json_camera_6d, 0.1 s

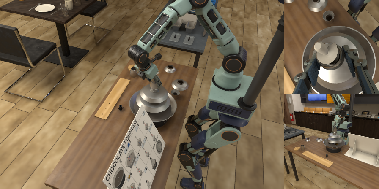R 68 -69 1219, 31 37 87, 74 48 -47, 49. Base. Camera 1777, 4 -72 -69
{"arm": {"position": [0.068, -0.069, 1.219], "rotation": [0.592, -0.795, 0.132, 0.745, 0.476, -0.467], "gripper": 0.049}, "base": [0.000, 0.000, 0.000]}

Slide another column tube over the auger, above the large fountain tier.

{"arm": {"position": [0.067, -0.062, 1.225], "rotation": [0.593, -0.793, 0.136, 0.745, 0.477, -0.467], "gripper": 0.039}, "base": [0.000, 0.000, 0.000]}
